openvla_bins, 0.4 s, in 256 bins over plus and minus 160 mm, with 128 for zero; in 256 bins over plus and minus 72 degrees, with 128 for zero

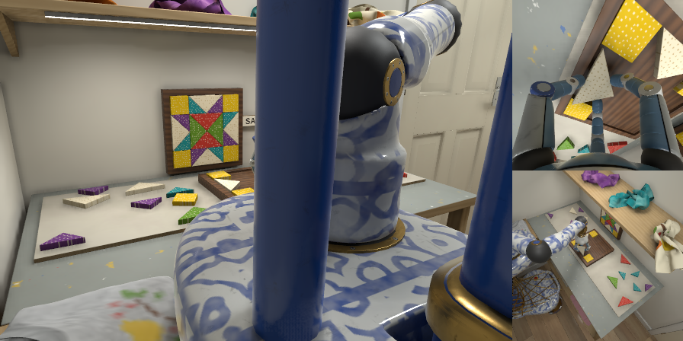R 48 20 880, -1 96 29, -50 -26 83, 43, tips 0 -30 146, 26 15 146, -25 14 146. Base. Camera 339, 2 -96 -29

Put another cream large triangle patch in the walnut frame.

129 140 130 128 128 128 51 128 128 128 128 128 128 128 128 128 128 128 128
